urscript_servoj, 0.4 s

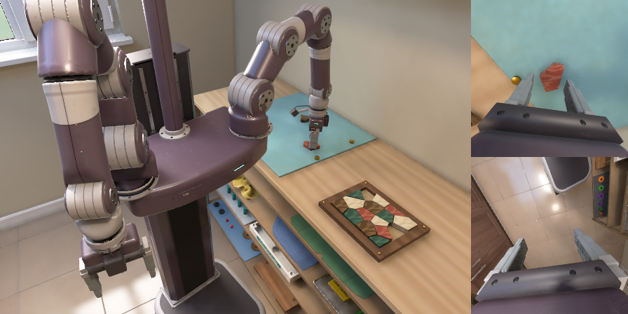R joints 31 -7 33 131 1 23 -17, 247 -301 1067, 0 0 -100, 26 96 0, 94. L joints 96 41 29 95 0 14 -56, 21 554 905, 0 0 -100, -65 76 0, 61. Torso joints 819. Base. Camera 680 -346 1645, -63 48 -60, 62 78 -2
servoj([0.5480, -0.1231, 0.5804, 2.2846, 0.0114, 0.4017, -0.2916]) # right
rq_move(0) # right
servoj([1.6776, 0.7171, 0.5108, 1.6639, 0.0002, 0.2462, -0.9753]) # left
rq_move(90) # left
set_torso([0.819])
set_base([0.000, 0.000, 0.0000])

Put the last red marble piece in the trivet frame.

servoj([1.6792, 0.7531, 0.5195, 1.6401, 0.0006, 0.2252, -0.9772]) # left
